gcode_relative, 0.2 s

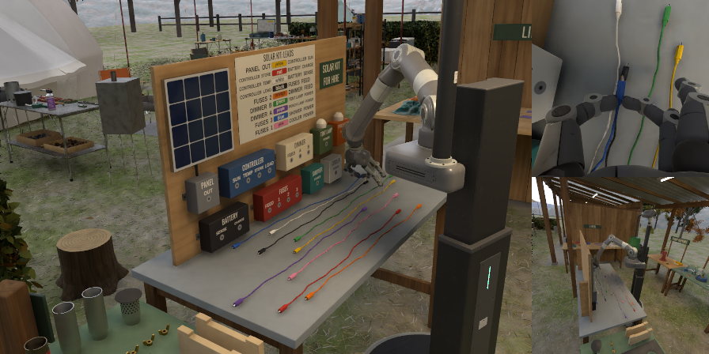R 655 -245 53, 19 -39 -90, -89 -46 1, 6, tips 0 -16 159, 30 98 175, 0 13 161, -30 100 174. Base. Camera -923 1364 851, 78 -53 -33, -57 -82 -4

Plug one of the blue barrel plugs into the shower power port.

G91 G1 X-13.5 Y5.8 Z21.7 A0.2 B-4.9 C6.8 S0.3
M100 (index) 0.0 -3.4 1.7
M100 (middle) 0.0 -0.1 0.1
M100 (ring) 0.0 -1.4 1.5
